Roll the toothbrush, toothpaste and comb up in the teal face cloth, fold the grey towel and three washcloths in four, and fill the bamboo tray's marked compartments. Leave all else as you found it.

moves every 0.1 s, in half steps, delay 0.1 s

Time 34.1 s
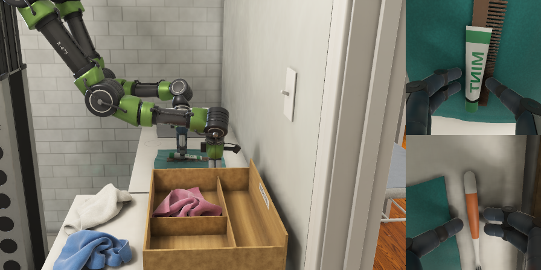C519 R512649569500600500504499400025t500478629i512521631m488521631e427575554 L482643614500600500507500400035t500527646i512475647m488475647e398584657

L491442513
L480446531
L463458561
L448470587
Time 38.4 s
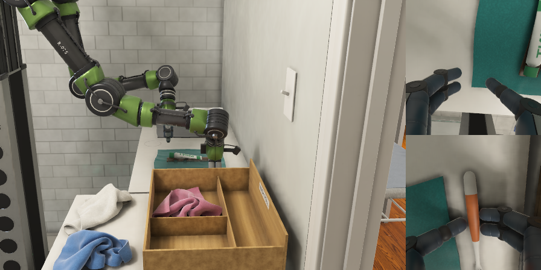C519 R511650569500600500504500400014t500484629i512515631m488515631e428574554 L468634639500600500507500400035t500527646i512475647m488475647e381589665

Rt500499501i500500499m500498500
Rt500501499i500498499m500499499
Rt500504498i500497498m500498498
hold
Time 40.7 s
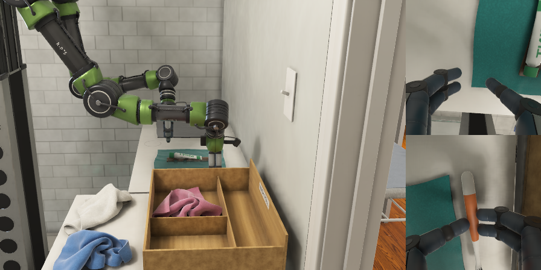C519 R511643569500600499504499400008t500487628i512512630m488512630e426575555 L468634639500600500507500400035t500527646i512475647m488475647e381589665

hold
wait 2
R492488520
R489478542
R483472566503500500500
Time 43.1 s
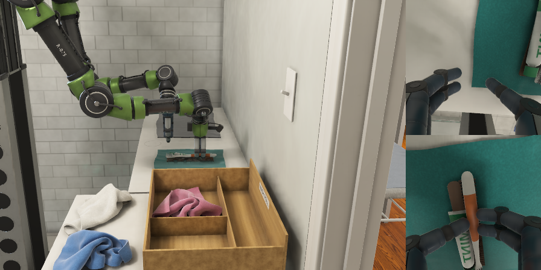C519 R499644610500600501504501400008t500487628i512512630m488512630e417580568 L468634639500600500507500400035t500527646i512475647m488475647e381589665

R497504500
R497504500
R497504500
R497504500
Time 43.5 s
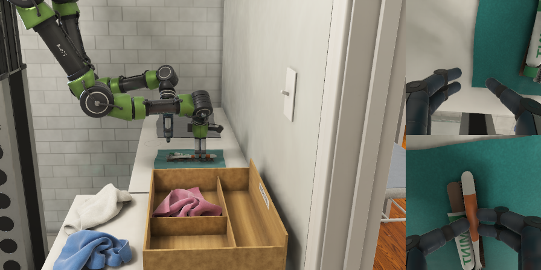C519 R499645610500600501504501400008t500487628i512512630m488512630e417580568 L468634639500600500507500400035t500527646i512475647m488475647e381589665

R499504499i500498499m500497498
R499504499
R499504499
R497504500
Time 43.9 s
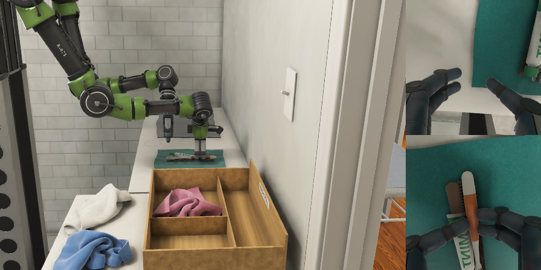C519 R499646610500600501504501400008t500487628i512512630m488512630e417580568 L468634639500600500507500400035t500527646i512475647m488475647e381589665

R497504500
R497504500
R499504499
hold
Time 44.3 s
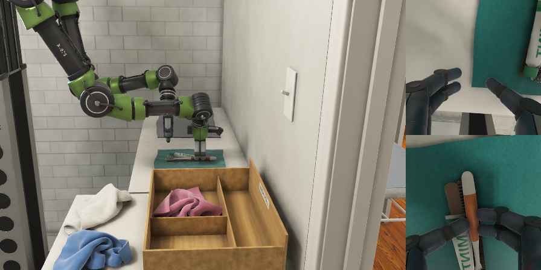C519 R499647610500600501504501400008t500487628i512512630m488512630e417580568 L468634639500600500507500400035t500527646i512475647m488475647e381589665

R499502499
hold
hold
Rt500501500i500499500m500498499
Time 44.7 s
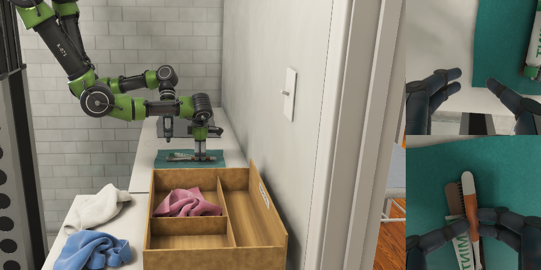C519 R499647610500600501504501400008t500487628i512512630m488512630e417580568 L467634639500600500507500400035t500527646i512475647m488475647e381589665

Rt500500501i500499500m500499500
Rt500498500i500502500m500502500
Rt500497500i500503500m500503500
Rt500495500i500504500m500504500
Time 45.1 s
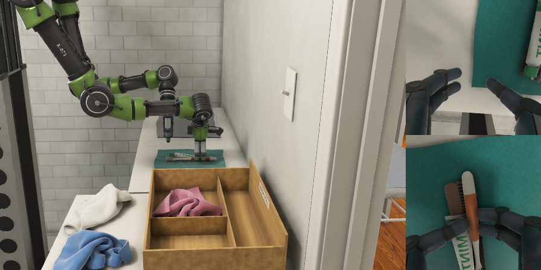C519 R499647610500600501504501400010t500486628i512513631m488513630e417580568 L468634639500600500507500400035t500527646i512475647m488475647e381589665

Rt500494501i500505500m500506500
Rt500493502i500504500
Rt500493502i500503500
Rt500494502
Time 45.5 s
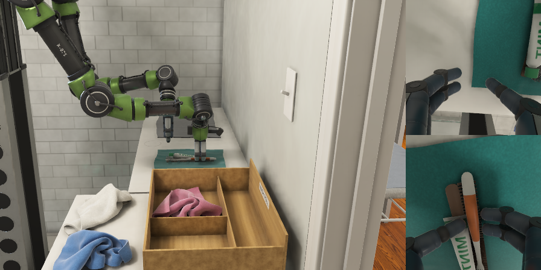C519 R499647610500600501504501400021t500480628i512518631m488518630e417580568 L468634639500600500507500400035t500527646i512475647m488475647e381589665

Rt500496502
hold
R497498500
R497496500t500500501
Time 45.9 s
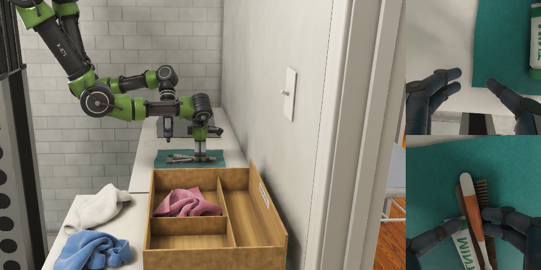C519 R499647610500600501504501400026t500476630i512519631m488519630e417580568 L468634639500600500507500400035t500527646i512475647m488475647e381589665

Rt500501500
hold
Rt500501500
R500498500t500502500
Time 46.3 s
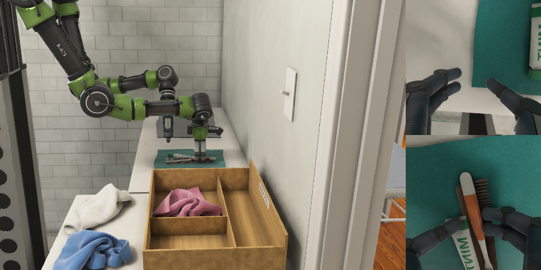C519 R499647610500600501504501400025t500477630i512519631m488519630e417580568 L468634639500600500507500400035t500527646i512475647m488475647e381589665

hold
hold
Rt500501499
hold
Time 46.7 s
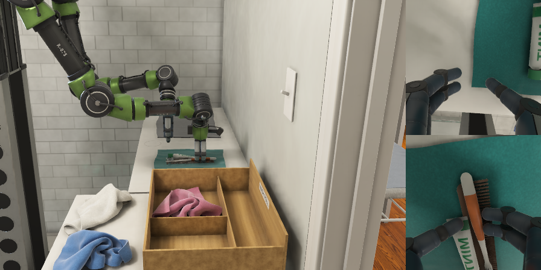C519 R499647610500600501504501400024t500478630i512519631m488519630e417580568 L468634639500600500507500400035t500527646i512475647m488475647e381589665

hold
R497498500
hold
R497486500
R496466499
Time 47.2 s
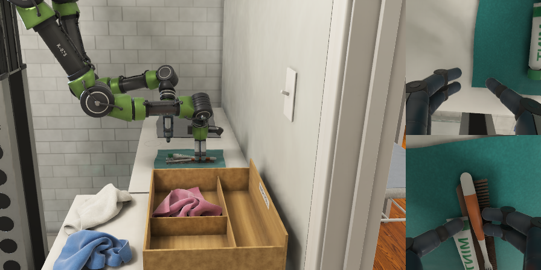C519 R499647610500600501504501400023t500479629i512519631m488519630e417580568 L468634639500600500507500400035t500527646i512475647m488475647e381589665

R499448504
R505436513499498499500
R511434526499496499500
R518440540497494500500
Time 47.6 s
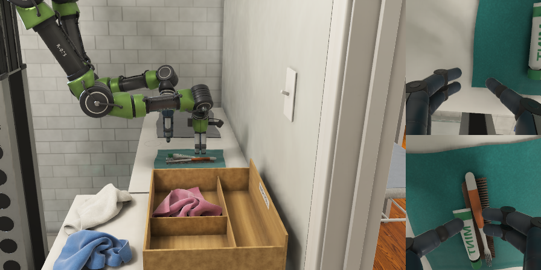C519 R500639611501600500504500400023t500479629i512519631m488519630e417580568 L468634639500600500507500400035t500527646i512475647m488475647e381589665

R516458539499494501500
R511476526
hold
hold
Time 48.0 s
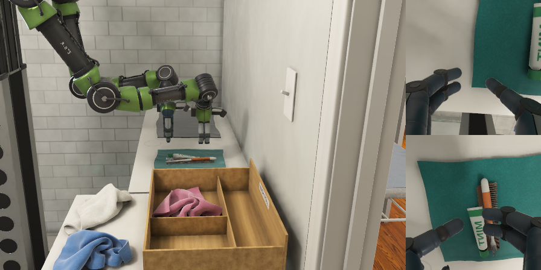C519 R502632617500600500507500400023t500479629i512519631m488519630e421577572 L468634639500600500507500400035t500527646i512475647m488475647e381589665

hold
hold
Rt500494507i500506506m500506506
Rt500477516i500523515m500523515
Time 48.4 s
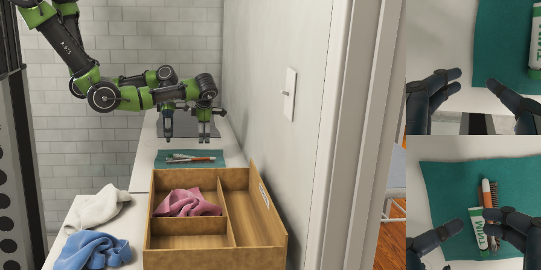C519 R502632617500600500507500400023t500479629i512519631m488519631e421577572 L467634639500600500507500400035t500527646i512475647m488475647e381589665

Rt500458517i500542517m500542517
Rt500457509i500546509m500546509
hold
Rt500484498i500515498m500515498
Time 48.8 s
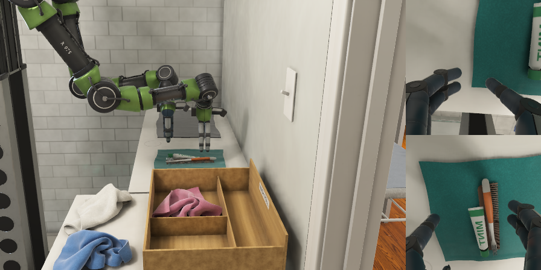C519 R502632617500600500507500400113t500435647i512565649m488565649e421577572 L468634639500600500507500400035t500527646i512475647m488475647e381589665

hold
Rt500497499i500502499
Rt500504500i500496500m500497500 Li500499500
R499498504t500512500i500488500m500489500
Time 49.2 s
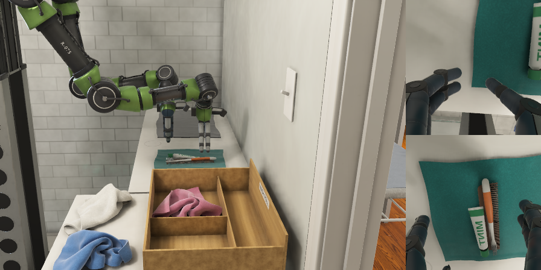C519 R502632617500600500507500400126t500425646i512573647m488573647e421577572 L468634639500600500507500400035t500527646i512475647m488475647e381589665

R501498511t500511500m500489500
R504498517t500510499i500490499m500490499 L499498499
R505498521t500510499i500490499m500490499
R507500522t500511500i500490500m500490500 L500500497
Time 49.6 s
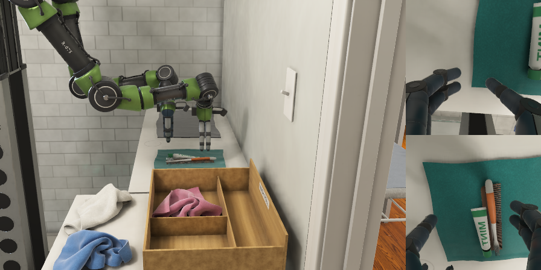C519 R503632619500600500507500400100t500441646i512558647m488558647e423576573 L468634639500600500507500400035t500527646i512474647m488475647e381589665

R507498525t500512500i500489500m500489500
R507498525t500512500i500488500m500488500 L500502497
R504500525t500511500i500489500m500489500
R506500527t500512500i500488500m500488500 L497502497
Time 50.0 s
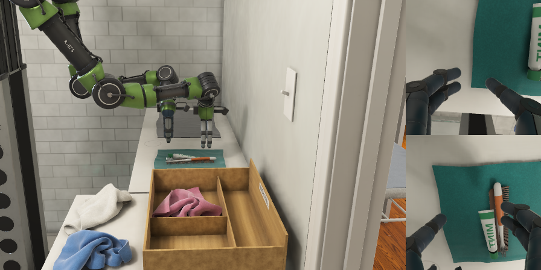C519 R504632623500600500507500400075t500453646i512546647m488546647e424574575 L468635638500600500507500400035t500527646i512474647m488475647e381589665

R506502527t500512500i500488500m500488500 L497502497
R508502526t500512500i500488500m500488500 L497504497
R507502525i500493500m500492500 L500504497
R507502525t500504499i500497499m500497499 L500504497
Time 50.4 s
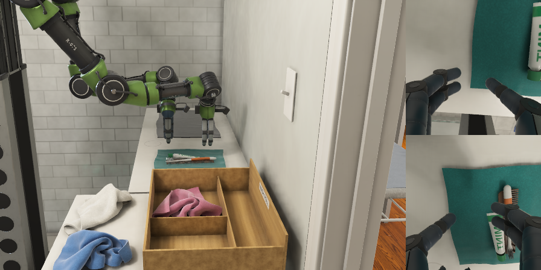C519 R506633628500600500507500400048t500467646i512532647m488532647e427572577 L468635638500600500507500400035t500527646i512474647m488475647e381589665

R505502524t500503500i500497500m500497500 L500504497
R505504521t500502500i500498500m500498500 L499504499
R505502521t500505499i500496499m500496499 L499506499
R504504520t500501500i500499500m500499500 L500506497
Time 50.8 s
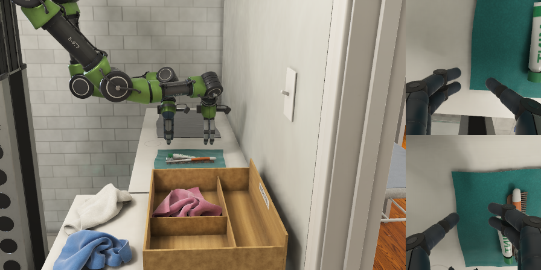C519 R507633632500600500507500400041t500471645i512529647m488529647e429570580 L468636638500600500507500400035t500527646i512474647m488475647e381589665

R504506517t500504499i500497499m500497499 L500506497
R505506515t500500501i500499501m500498501 L500506497
R505508513t500502500i500499500m500499500 L500508497
R502512513t500499501 L499510499
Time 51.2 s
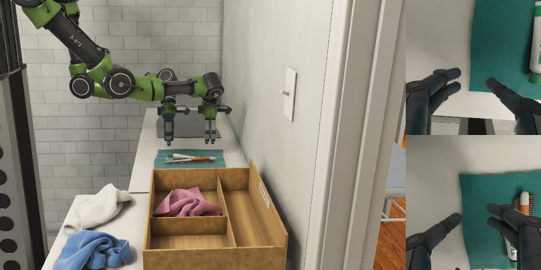C519 R508635635500600500507500400035t500474645i512527646m488526646e431568582 L468638638500600500507500400035t500527646i512474647m488475647e381589665

R502516510t500499500 L497510497
R502518510 L497512497
R502520507 L497512497
R502520507 L499512499
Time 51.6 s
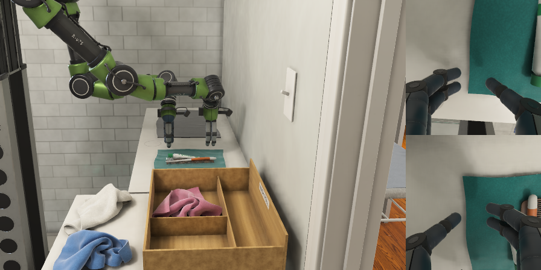C519 R509638637500600500507500400036t500473645i512526646m488526646e433566583 L468640637500600500507500400035t500527646i512474647m488475647e381589665

R500520506 L499510499
R500516506 L500510497
R497516503 L499508499
R499510501 L499506499
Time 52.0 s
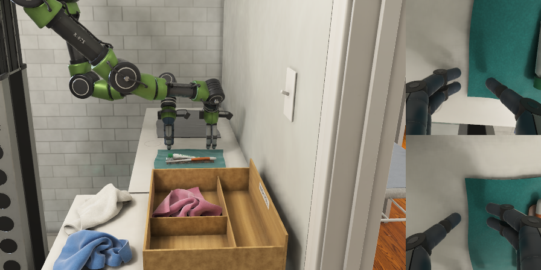C519 R509641638500600500507500400036t500473645i512526646m488526646e435564585 L468642637500600500507500400035t500527646i512474647m488475647e381589665

hold
hold
hold
R499500499t500503500i500497500m500497500 L499502499t500498500i500503500m500502500
R499504499i500499500m500499500 L500506500t500496499i500503499m500503499
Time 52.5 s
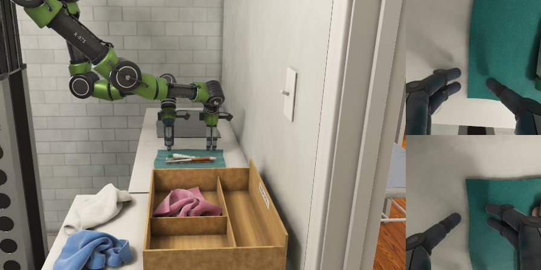C519 R509642639500600500507500400036t500473645i512526646m488526646e435563585 L468642637500600500507500400035t500527646i512474647m488475647e381589665

R497508497501500499500i500498500m500498500 L499508501t500498500i500503500m500502500
R497508497t500502499 L499510501t500497499m500503499
R497506497t500505498i500496499m500496499 Lt500501500i500499500m500499500
Rt500501500i500500501m500500501 Lt500501500i500501500m500500501
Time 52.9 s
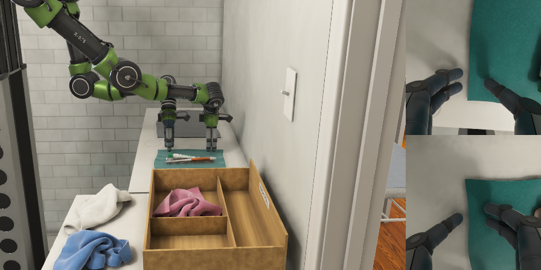C519 R509644638500600500507500400030t500477645i512524646m488524646e435563585 L468644637500600500507500400029t500523645i512477647m488477646e381589665

Rt500503500i500498500m500498500 Lt500501501m500500501
Rt500497502i500501501m500501501 Li500501500
Rt500498501i500499500m500499500
hold
Rt500499500
hold
R497500500 L499500499
R497502500 L499502499
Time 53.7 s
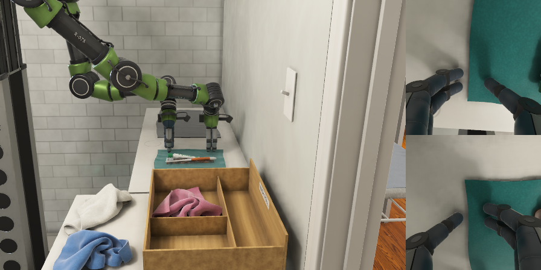C519 R509644638501600500507500400029t500476646i512523647m488523646e436563585 L468644637500600500507500400030t500524646i512477646m488477647e381589665

R497504500 L499504499
R499504499 L499504499
R497504497 L499504499
R497504497 L499504499
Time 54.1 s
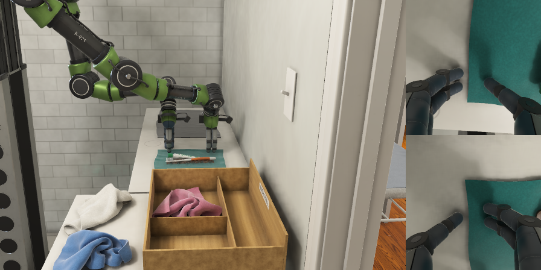C519 R510645639501600500507500400029t500476646i512523646m488523646e436562585 L468645637500600500507500400030t500524646i512477646m488477647e381589665

R497504497i500501500 L499506499
R499504499m500501500
R499498499 L499498499
Lt500501500
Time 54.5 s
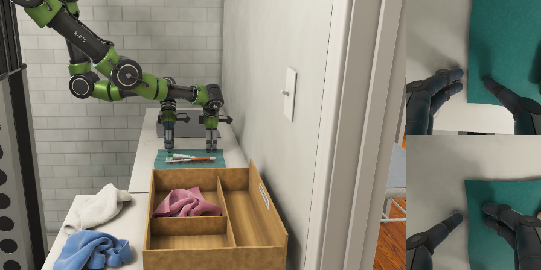C519 R510645638501600500507500400029t500476646i512522646m488522646e436562585 L468645637500600500507500400029t500523645i512477646m488477647e381589665

Ri500501501m500501501
hold
L497500500t500501500
hold
R496500499
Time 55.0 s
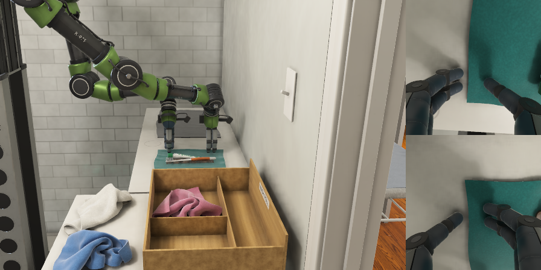C519 R510645638501600500507500400029t500476646i512523647m488523647e436562585 L468645637500600500507500400030t500524645i512477646m488477647e381589665

R496502499
L499502499
R496504499i500501500 L499504499
hold
Lt500501501
R497504497 L497504500
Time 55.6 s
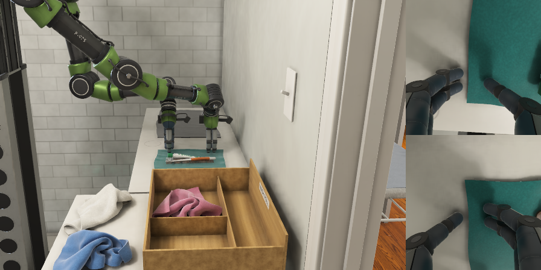C519 R510645638501600500507500400029t500476646i512523646m488523647e436562585 L468646637500600500507500400029t500524645i512477646m488477647e381589665

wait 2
Ri500502501
Lt500502501
Rm500502501
hold
Rt500505500i500496500m500496500 L499504499t500495500i500505500m500506499
R497504494m500495500 L498504496
R497504492t500505500i500495500 L498504493t500495500m500506500
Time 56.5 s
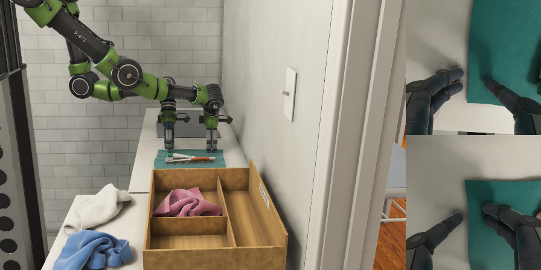C519 R510645638501600500507500400028t500477646i512522646m488522647e437562586 L468645637500600499507499400028t500523646i512478646m488478647e381589665

R497504492t500505500i500496500m500495500 L498504493t500495500i500505500m500505500
R495504493t500505500i500496500m500496500 L498504493t500495500i500505500m500505500
R497504494t500505500i500496501m500496501 Lt500495500i500505500m500505500
R497504492t500505500i500496501m500496501 L498506493t500495500i500505500m500505500
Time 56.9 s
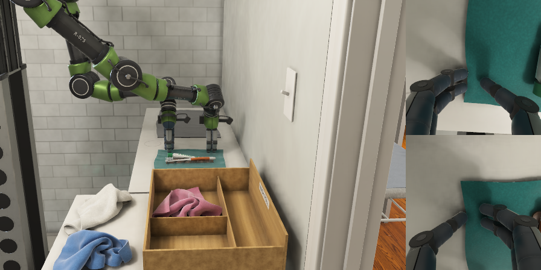C519 R510646637501600500507500400016t500484646i512517646m488517646e436562585 L469645636500600499507499400016t500518645i512484647m488485647e381589665

R497504492t500505500i500496500m500496500 L498504493t500495500i500505500m500505500
R497504492t500505500i500495500m500495500 L498504493t500495500i500505500m500505500
R497504492t500505500i500495500m500495500 L498506493t500496500i500505500m500505500
Rt500505500 Lt500498500i500505500m500506500
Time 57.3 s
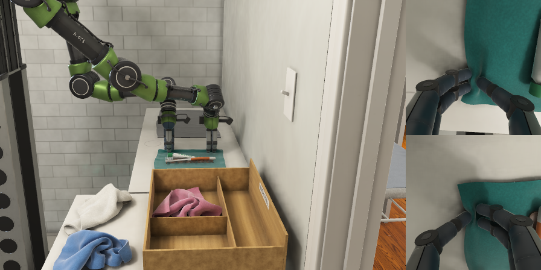C519 R510646636501600500507500400006t500490646i512512646m488512646e436563584 L469645635500600499507499400006t500513645i512489647m488490647e382589665

R497504494t500506499i500496500m500496500 L498504496t500501500i500506499m500506499
Rt500506499i500495500m500495500 L499504499i500507499m500507499
Rt500503499 Li500507499m500507499
Ri500499500m500499500 Li500506499
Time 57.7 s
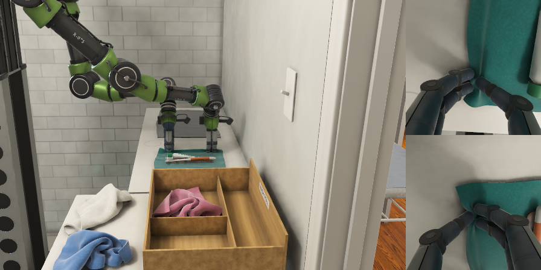C519 R510645635501600500507500400000t500492646i512509647m488509647e436563584 L469645634500600500507500400001t500512645i512493647m488494648e382589665

Rt500514493i500490496m500490496 Lt500495498i500505497m500506497
Rt500526485i500482491m500482491 Lt500483493i500514493m500515492
Rt500533477i500475486m500475486 Lt500473485i500522487m500523486
Rt500532478 Lt500470482i500524486m500525485
Lm500525485
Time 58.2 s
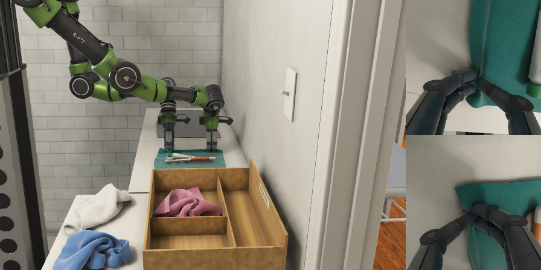C519 R510646635501600500507500400000t500494645i512507646m488508646e436564583 L469646634500600500507500400000t500510644i512496646m488497647e382589665

hold
R497494497 L497494497
R497484494 L497482494
R498474490 L497472489
R499464483 L499462483
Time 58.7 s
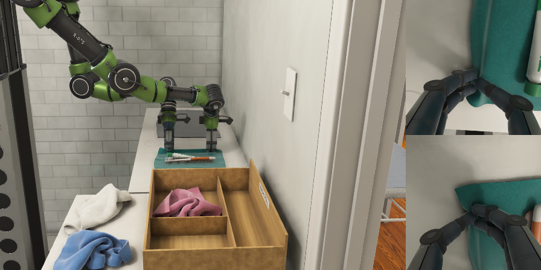C519 R510644635500600500507500400000t500495645i512507646m488507646e435564583 L469644633500600500507500400000t500510644i512497646m488498647e382589664

R499458477 L499458475
R499458472 L500456467
R500462467 L500460462
R503468464 L501466460
